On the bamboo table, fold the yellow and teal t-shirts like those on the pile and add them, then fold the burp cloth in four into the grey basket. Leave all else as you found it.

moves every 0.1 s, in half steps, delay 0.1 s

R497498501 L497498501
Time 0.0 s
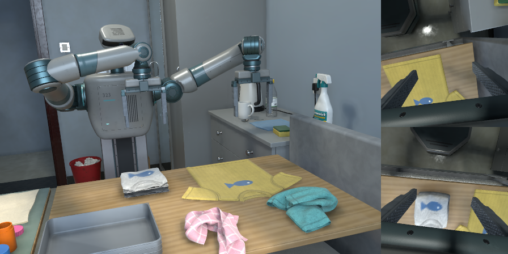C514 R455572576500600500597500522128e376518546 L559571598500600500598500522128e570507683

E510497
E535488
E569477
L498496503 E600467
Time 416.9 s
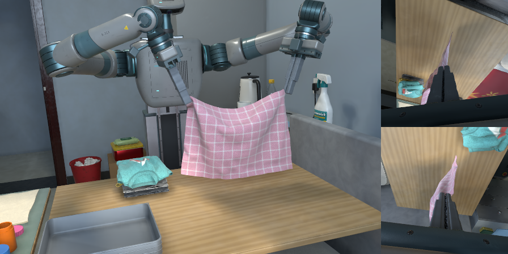C514 R497543518536593510473500596002e395505538 L578543540468594488566513426002e628489629

hold
hold
L497496501
R495498502 L496496501
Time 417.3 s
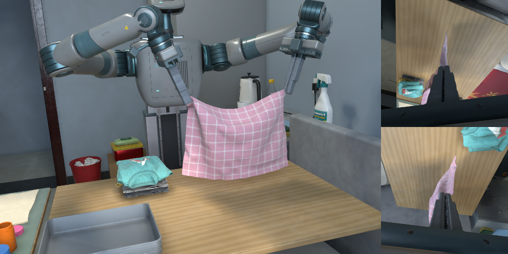C514 R497543518536593510473500596002e395505538 L578543540468594488567513426002e628489629

hold
hold
hold
hold
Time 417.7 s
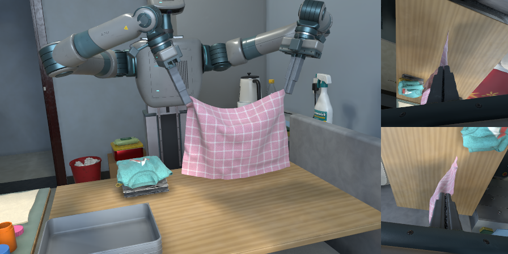C514 R496543518536593510474500596002e395505538 L578543540468594488567513427002e628489629

hold
hold
hold
hold
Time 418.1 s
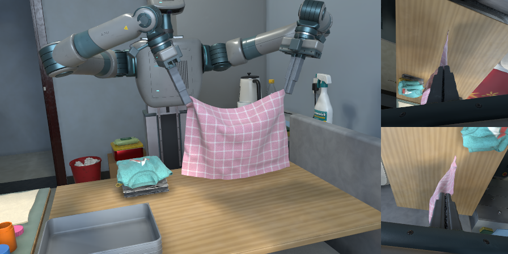C514 R496543518536593510474500596002e395505538 L578543540468594488567513427002e628489629

hold
hold
hold
hold
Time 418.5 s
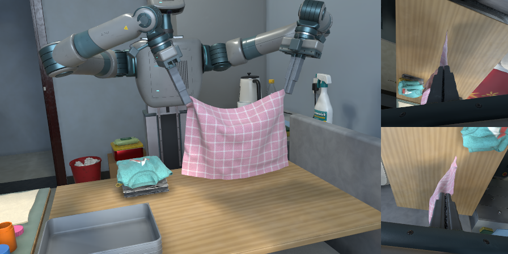C514 R496543518536593510474500596002e395505538 L578543540468594488567513426002e628489629

hold
hold
hold
R496498518502498501500 L498498518502502501500
R492500535506498502500 L497498537506504502500
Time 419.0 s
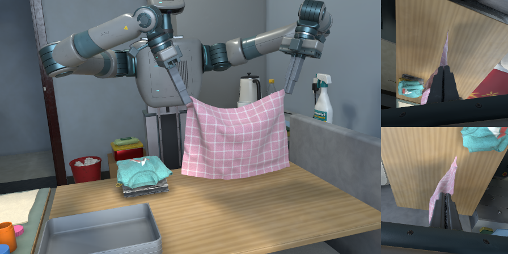C514 R496543518536593510474500596002e395505538 L578543540468594488567513427002e628489629

R486500563509496503500 L496498566510506501500
R482500585511494506500e489500502 L494498589513508500500
R480500599513494507500e486496504 L493500604515508501500
R478500605514494507500 L491500609516510502500
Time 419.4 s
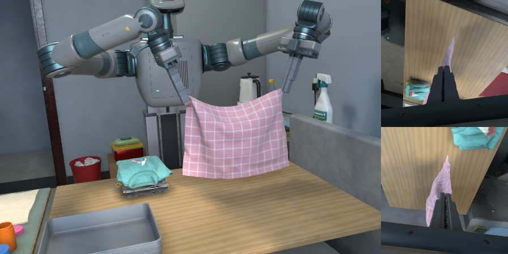C514 R495543525535593513472497596002e393505538 L577543548467594492565517425002e630490633

R475502606516494508500 L488502610518510502500e516506544
R475502606516492508500 L485502609520510503500e515508541
R475502606517492506500 L483502608520510503500e512504538
R474502608517492506500 L480502610518510502500
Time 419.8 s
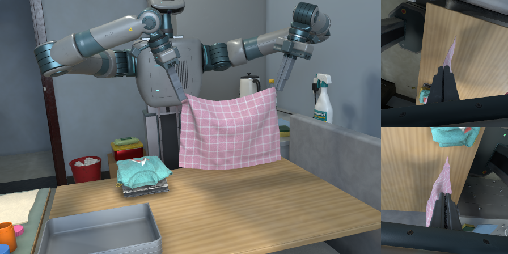C514 R491544544530593522469488594002e390505539 L576543567466594503560525424002e633492641

R473502607517492506500 L476502608518510502500
R471504606519492507500 L474502608518508504500
R469504606519492507500 L473504607520508505500
R469504606520494505500 L469504606520506505500
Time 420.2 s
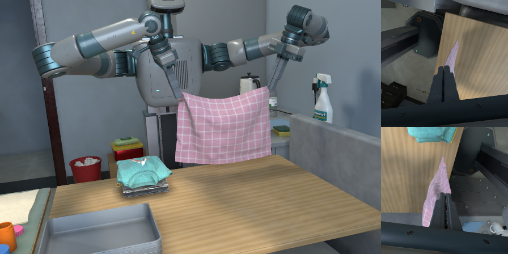C514 R487544560526591531466478591002e389506539 L572544584465593514556533424002e635494648

R469506606520494505500e489510502 L469506606520506505500e508510537
R466508607520492505500 L467508605520506505500
R468516603518492504500 L468514603518506504500
R470528597516494503500 L470526597518506504500
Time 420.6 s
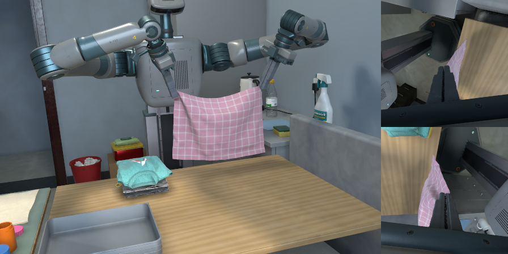C514 R483545575522589540464470588002e387507540 L568545598463590523553541426002e637496655

R474546584514496503500 L474544584515506505500
R478564567513496505500 L480562567513504505500
R485580541509496503500 L487580542509504503500
R493588514508496503500 L495588515
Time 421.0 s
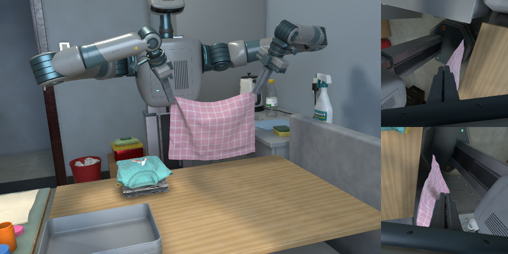C514 R479553590519586548462462584002e385512540 L564553613462587532550548428002e638501661

R503578480 L503578480504502501500
R511562451e503542503 L511562451e493502453
R518542426e504526499 L518540426
R522530414500500500500e516514497 L522528414
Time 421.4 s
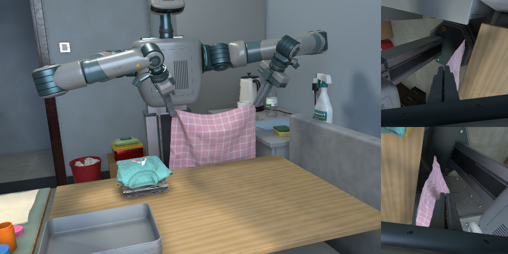C514 R480564588517585551461459582002e385522540 L564564611461585535548551429002e638505658

R523524406 L525522407
R525522405498502499500 L525522405
R523524404496502499500 L525524405496498499500
R525528407 L523526404
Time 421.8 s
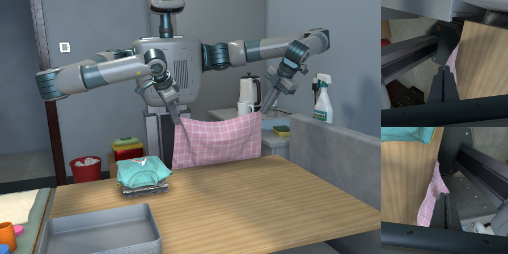C514 R484569571518584551461458582002e388525540 L569570595461585535548551429002e637503647

R523530406494502498500 L523528406494498498500
R525532407 L523530406
R525532407494502498500e537506492 L525532407495498496500e475502427
R524532409494502500500 L525534407494498498500e472500429
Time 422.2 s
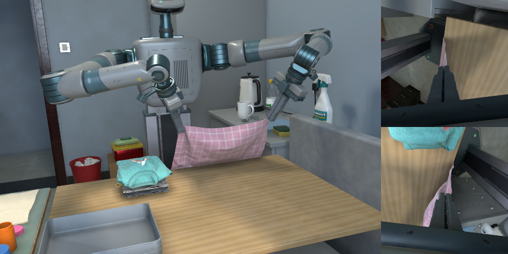C514 R488574556519585549462460583002e392527539 L573574580461586533549550428002e634503637

R523536406492502499500 L525536407491498497500e473504433
R522538408488504498500 L522536408489496496500
R522540408489504496500 L522540408489496496500
R523542411487504495500 L522542408489496496500
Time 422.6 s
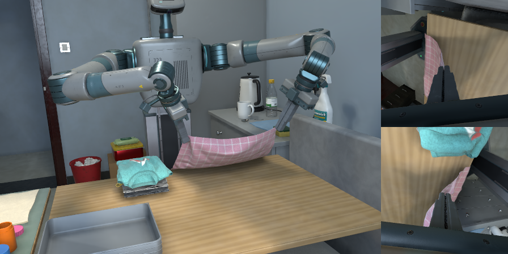C514 R493580541520587546462464585002e398528538 L577580565462588529550546427002e630504626

R524544409489504496500 L524542409487496495500
R524544409486504497500 L524542409487496495500e467518437
R525542407484506497500 L525542407483494494500
R524540409480508495500 L522538408481494493500
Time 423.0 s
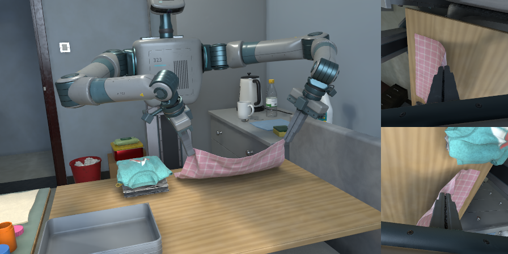C514 R497587526522589540463469588002e404530537 L582587550463590523553541426002e626507617

R521534418480508495500e532506499 L520532420481494493500
R516526436482506496500e526502499 L516524436483494494500
R510514459e515498501 L510514459
R503504480492502497500 L505506480
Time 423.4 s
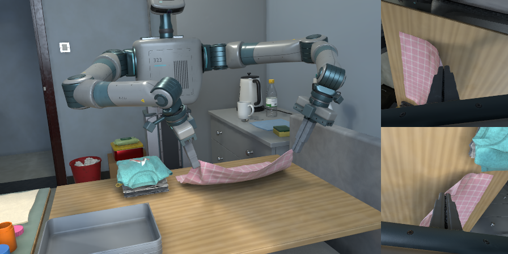C514 R500593514525591532466478591002e409531537 L585593537465593514556533424002e622510611

R500500494
hold
L497498501498500499500
hold
hold
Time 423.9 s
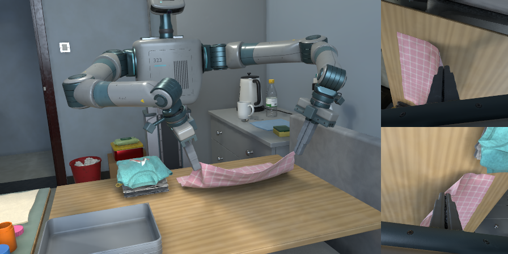C514 R501594512526592529466480592002e410531537 L586593536465593512557531424002e621510610

hold
R494494506496502501500 L496492511499498497500
R490490511490504499500 L493490521496494494500
R483484519482504498500 L490484535491488490500
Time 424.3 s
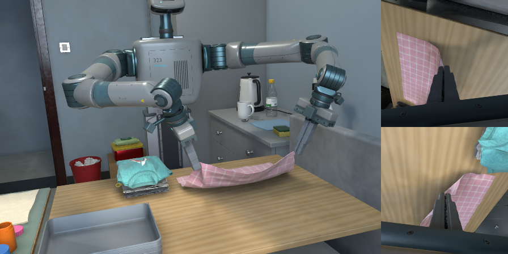C514 R501594512526592529467481592002e410531537 L585593536466593511557530424002e622510611

R477482528477506498500 L486484546488484485500
R476484538473506497500 L485484554486482485500e533474563
R478490543473508499500 L482490557485484484500e529472561
R479498548473508499500 L482494557485488484500e525476556
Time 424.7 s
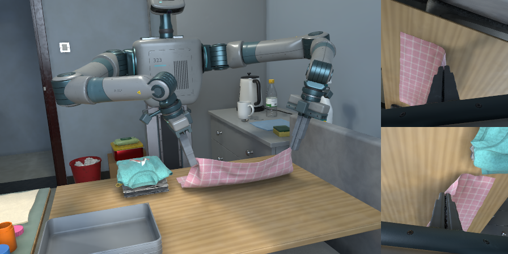C514 R498591517528595516470493595002e401529537 L584591543473596503566521427002e627507619

R481502553473508499500 L482500557486492485500e522488550
R482504555473506497500 L480504557486494485500e518492545
R482508557473506497500 L480506557486496485500
R482510557475506498500 L478510556488496485500
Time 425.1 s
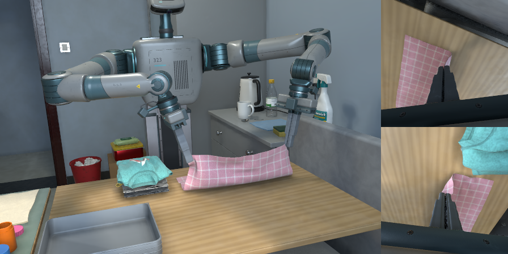C514 R495592523529596502474506596002e392528539 L582592551480598495570510430002e631504629

R482512557477506498500 L481512555488498487500
R482518557479506499500 L481518555489498488500
R482524555479506499500 L483522553489498488500
R483528553479506499500e494516504 L484528552491498488500
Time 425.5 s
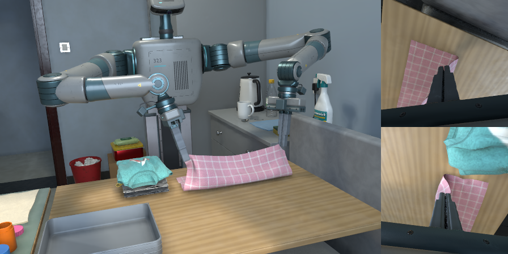C514 R492594533530595486477521595002e387529540 L578594560489598487572499431002e633504635

R484532552481504500500e496526505 L484530552491498488500
R484534550482504498500e500532506 L483534549491500488500
R485538548484504498500e506538506 L483536549491500488500
R486540546484504498500 L484540545491500490500
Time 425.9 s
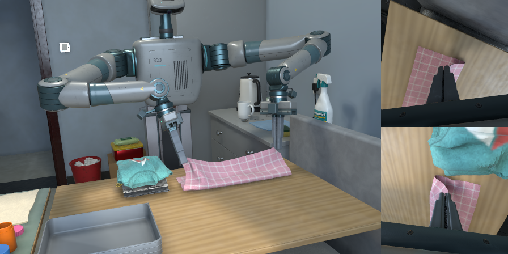C514 R490600541530592476480531593002e387533541 L576600568496598482572490431002e635506639

R487540542485504499500 L485540543491498490500
R489536536487502500500 L487538536492498493500
R490530528490502499500 L490528528494500494500
L494518517495500496500
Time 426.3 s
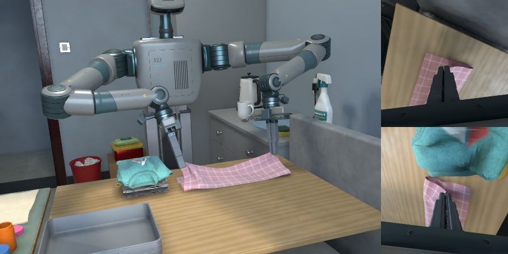C514 R488606547530590468482538591002e388540542 L574606574501597477572483433002e635510640

R495510509
L496502505
hold
hold
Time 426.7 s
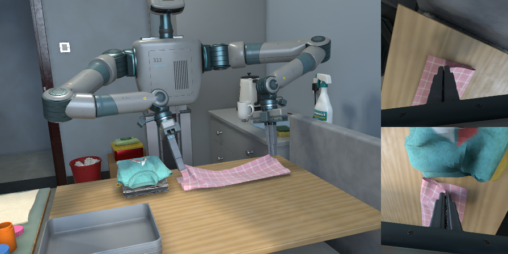C514 R487608549530589466482540590002e388542543 L574608576502597475572482433002e636512640

hold
R496502505 L499500504
R493504508498500499500 L499504508
R489510513 L501510515
R487516519 L499516521
R486520521498500499500 L498520525
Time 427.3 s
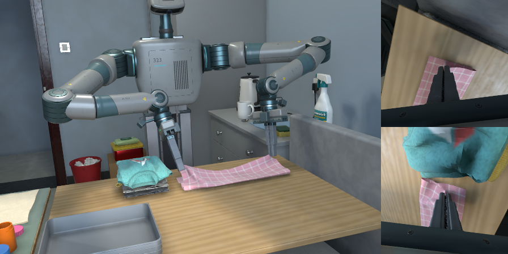C514 R487609550530589466482540590002e387543543 L574609577502597475572482433002e636513641

R488520523496500499500 L498522525
R488522523 L496522524
R489522524 L494520523
R493518519 L493518521
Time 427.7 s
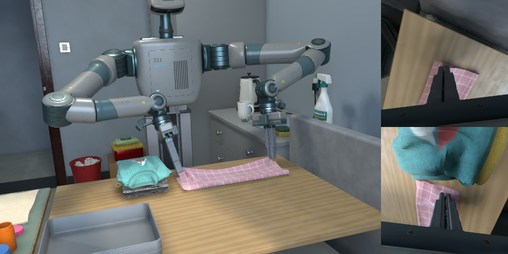C514 R485612553530589465482541589002e386547544 L574612580502597475572482433002e636515643

R495516515 L494514517
R496510511
L498504506
hold
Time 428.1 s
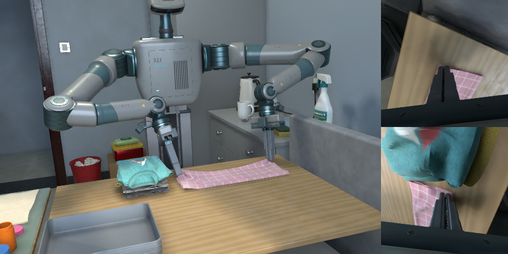C514 R484615555530588465483542589002e386550545 L573615583502597475572482433002e636517644

hold
hold
hold
hold
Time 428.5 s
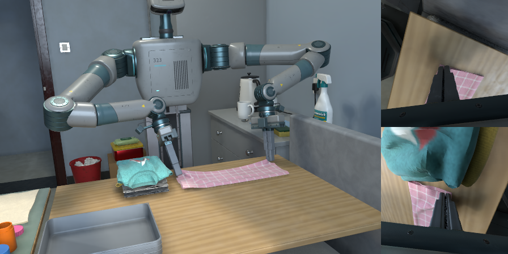C514 R484616556530589465483542589002e386550546 L573615583502597475572482433002e636517644

R497498501500500500510 L497498501498500499506
R495498502500500500505 L499498504
R492498506 L500500506500500500507
R490498509500500500507 L501500509
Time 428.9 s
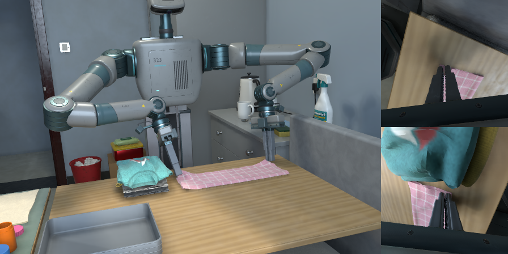C514 R484615556530589465483541589004e386550546 L573616583502597475572481433012e636517644

R492496512500500500510 L499498508500500500504
R493494513 L497494508
R495492513 L497490508
R495490513502500501500 L497488508
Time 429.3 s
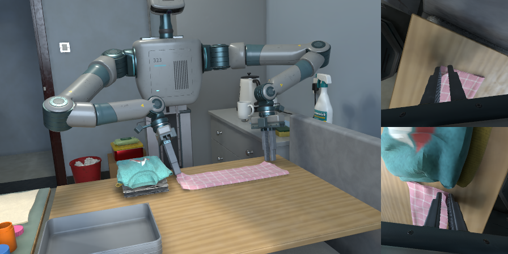C514 R483615557530589465482541589014e386550546 L573615584502597475572481433016e637517645

R495488513504498501503 L495486507
R496486511506498502500 L496486505
R494486511506498502500 L496484505501500498504
R495486509506498502500 L496484505
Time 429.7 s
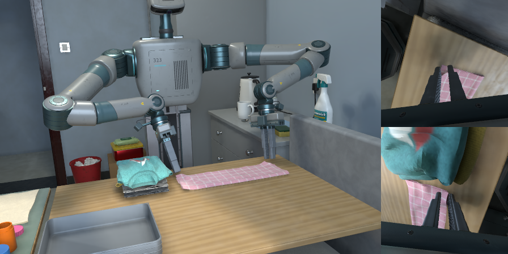C514 R482614559530589466482540590017e386550545 L573614585502597475572481433016e637517646

R495486509506498502500 L496484505
L499488504500500500500
hold
R499496502
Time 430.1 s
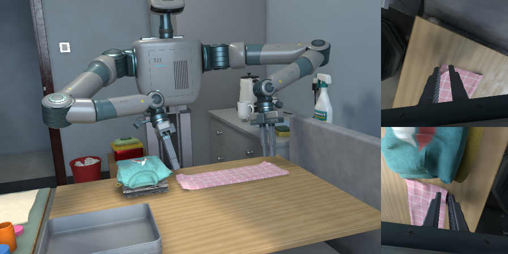C514 R482612560529591469480537591017e386547545 L573612586503597475572481433020e637516646

hold
L497498501
hold
R499496502500500500503 L497496501
R502486501504502499500 L496484499502502501500
R505470498508504501504 L494468494506506502503
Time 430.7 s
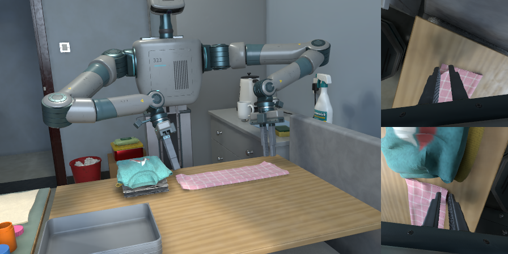C514 R482611560529591470480537591018e386547545 L573612586502597475572481433020e637516647

R511450493516504502500 L493448485509510505500
R517434487520506503500e512436479 L491434478513514507500
R524426481525508502500e516428478 L492424469513516507500
R528424474526512505504 L491422465513518507503
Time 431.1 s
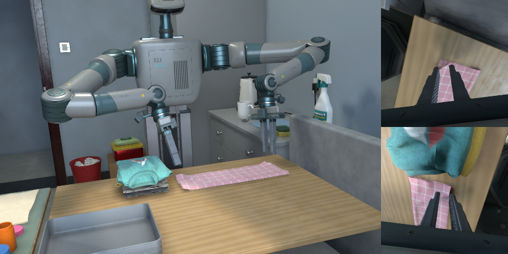C514 R484605559528593475482530594022e387542543 L572605584499598479569485429023e637512646

R533428467528514506500 L493428459510518508500
R537432460527516508500 L493434453508518507500
R540440453525516507500 L495440449506518506500
R542446449521514505500 L496446446504516506500
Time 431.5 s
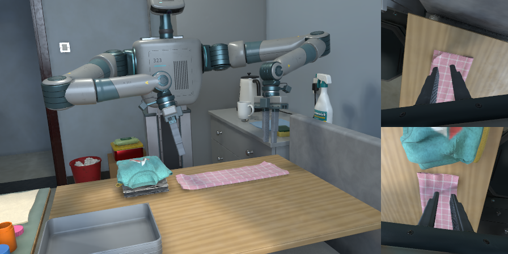C514 R489594554523596487488516598026e392531539 L571594577494599486562493422026e636506643

R536458453518512504500 L498458453504514506500
R528470463514510503500 L499470461502512505500
R517482476 L500482477
R508490488504504501500 Le494490487
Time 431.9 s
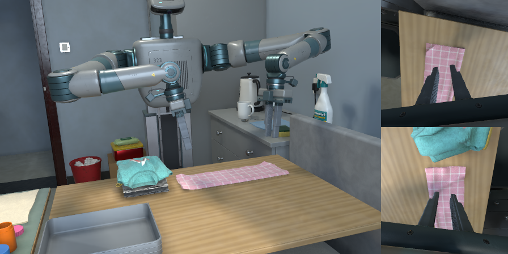C514 R495587546519598497495504600026e398526537 L571587569489599489556497417026e634503639

hold
hold
hold
hold
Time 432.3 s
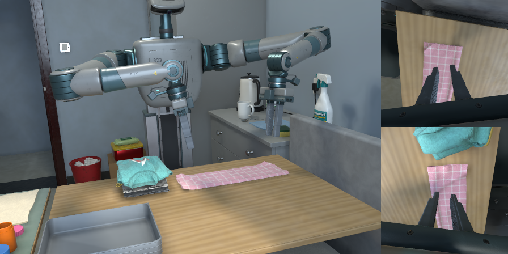C514 R496586545519598498497502600026e399525537 L572586568488599489554497416026e634501638

R504500506500508500503
R514500509500516500504
R529502514500528500500
R538504518498536499500
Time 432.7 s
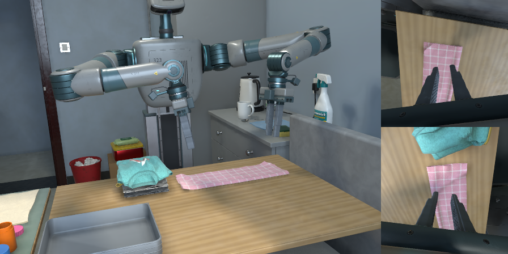C514 R497586545519598498500502600030e400525537 L571586568488599489554497416026e634501638

R544506520497542501500
R545510522497546501503
R545512522497548501500
R545514522498548499500
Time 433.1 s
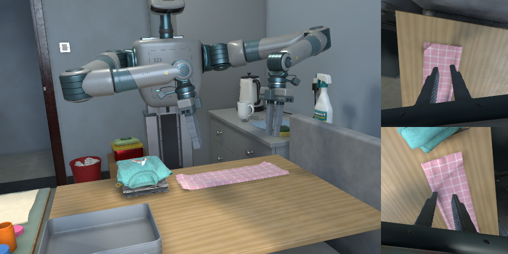C514 R504587548517598493521503598033e409526536 L572586568488599489554497416026e634501638

R546514521498548499500
R544516520498546499503
R542518519498546499500
R540520519498546499500e561516507
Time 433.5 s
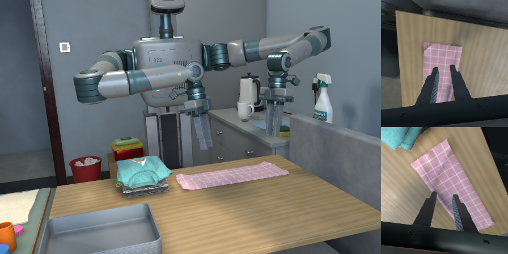C514 R511590551514598488546504589036e420528536 L572586568488599489554497416026e634501638

R539522520499548497500e561518509
R538524518498548495500e558520510
R538528520496546492500
R536532517496546492504
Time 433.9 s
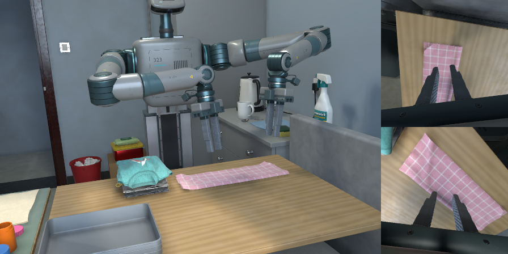C514 R517593553511598485565504576036e430531538 L572586568488599489554497416026e634501638

R536536519496546492500
R536540517496546492500
R534542517496546492500
R533542516496546492500
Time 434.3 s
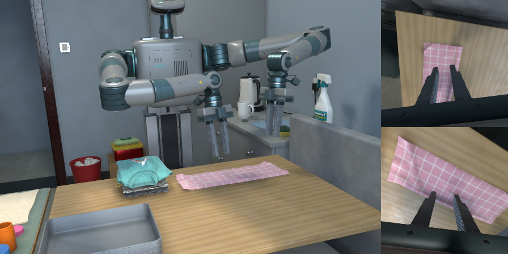C514 R524599556510597480584503554040e438537540 L572586568488599489554497416026e634501638

R527538514498540495500
R521532512498532495500
hold
R504510506499510497500
